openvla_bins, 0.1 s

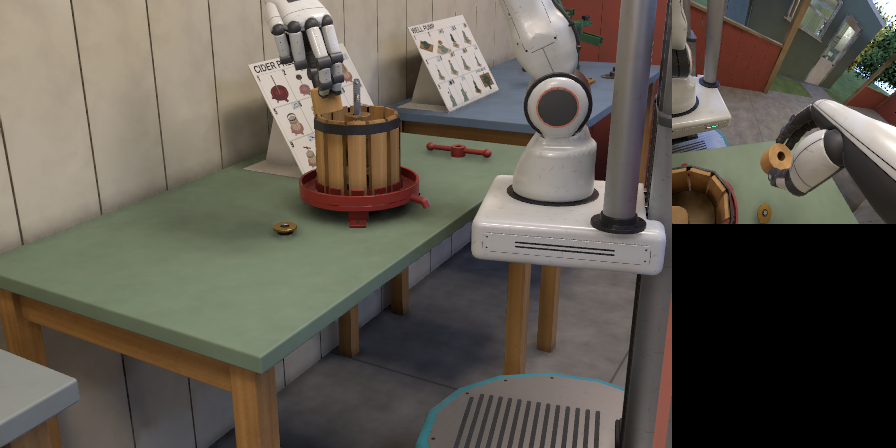R -22 -256 1440, 20 95 26, 29 20 -94, 46, tips 22 31 177, 33 98 178, 9 99 178, -14 60 80, -31 59 72. Base. Camera 1302, -3 -94 -34

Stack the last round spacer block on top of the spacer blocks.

135 114 143 129 128 134 58 128 128 128 128 128 128 128 128 128 128 128 128 128 128 128 128 128 128
